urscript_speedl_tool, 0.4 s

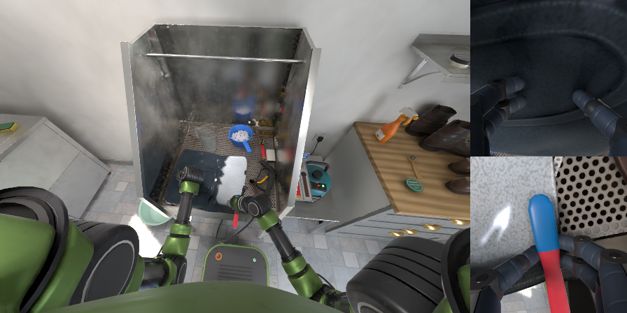R 12 807 253, -6 98 21, 96 11 -24, 13, tips 0 -15 144, 12 16 145, -12 14 145. L -244 805 411, 4 94 34, -98 -3 20, 52, tips 0 36 146, 12 -34 146, -12 -32 146. Base. Head 5 55. Camera 1651, 0 82 57, 100 0 0

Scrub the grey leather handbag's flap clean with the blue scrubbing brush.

speedl(in_tool([-0.054, -0.112, 0.002, 0.02, -0.01, -0.05]), a=5) # right
rq_move(255) # right
set_thumb([0.000, -0.022, 0.015]) # right
set_index([0.000, 0.014, 0.008]) # right
set_middle([0.000, 0.014, 0.009]) # right
speedl(in_tool([0.000, -0.001, -0.001, 0.00, 0.00, 0.00]), a=5) # left
rq_move(154) # left
set_thumb([0.000, 0.000, 0.000]) # left
set_index([0.000, 0.000, 0.000]) # left
set_middle([0.000, 0.000, 0.000]) # left
set_base([0.000, 0.000, 0.000])
set_head([0.00, 0.00])
